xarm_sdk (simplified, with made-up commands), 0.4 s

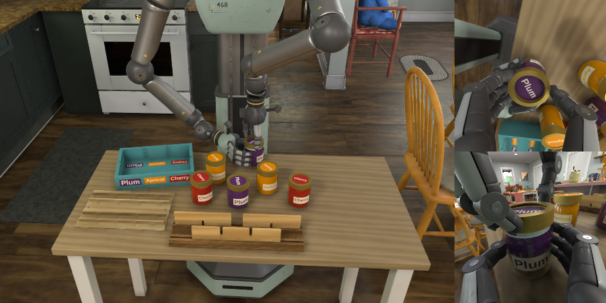R 242 58 843, 53 85 -8, 85 -53 0, 63, tips 0 -43 145, 23 37 147, 0 38 147, -23 39 147. L 242 60 904, -4 -1 -100, 97 23 -4, 65, tips 0 40 144, 23 -34 146, 0 -43 147, -23 -36 147. Base. Camera 1536 79 1703, -83 -8 -55, -8 100 -2
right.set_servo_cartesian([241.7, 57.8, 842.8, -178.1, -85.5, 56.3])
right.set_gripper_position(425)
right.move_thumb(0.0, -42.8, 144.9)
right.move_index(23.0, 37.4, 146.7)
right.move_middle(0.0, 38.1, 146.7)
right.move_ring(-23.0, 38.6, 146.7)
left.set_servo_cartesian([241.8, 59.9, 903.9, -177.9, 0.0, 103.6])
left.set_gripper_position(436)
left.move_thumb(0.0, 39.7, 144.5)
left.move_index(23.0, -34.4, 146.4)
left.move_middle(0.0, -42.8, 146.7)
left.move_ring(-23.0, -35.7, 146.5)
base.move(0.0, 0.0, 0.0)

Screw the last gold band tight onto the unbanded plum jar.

right.set_servo_cartesian([241.7, 57.6, 842.9, -177.1, -85.5, 55.4])
right.set_gripper_position(326)
right.move_thumb(0.0, -5.5, 134.3)
right.move_index(23.0, 16.0, 142.7)
right.move_middle(0.0, 16.6, 142.7)
right.move_ring(-23.0, 16.2, 142.7)
left.set_servo_cartesian([240.1, 58.3, 901.1, -177.8, 0.1, 54.1])
left.set_gripper_position(339)
left.move_thumb(0.0, 2.5, 132.9)
left.move_index(23.0, -15.4, 142.5)
left.move_middle(0.0, -17.1, 142.7)
left.move_ring(-23.0, -15.0, 142.5)
base.move(-0.2, -0.1, 0.0)
